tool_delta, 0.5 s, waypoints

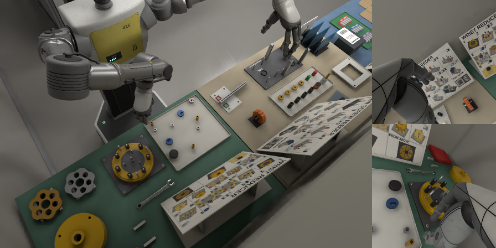R -121 917 507, 0 100 -1, -19 0 -98, 12, tips 15 30 134, 16 71 136, 7 47 80, -11 43 71. L 335 620 656, 0 100 0, -60 0 80, 104, tips 9 10 133, 25 -112 135, 7 -113 135, -11 -113 131. Base. Camera 1025, 4 88 46, 100 -4 0

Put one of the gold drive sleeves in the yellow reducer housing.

R500479546501500501501t499500500i500499500m500500500r500500499 L502500499500500500500 B500500500
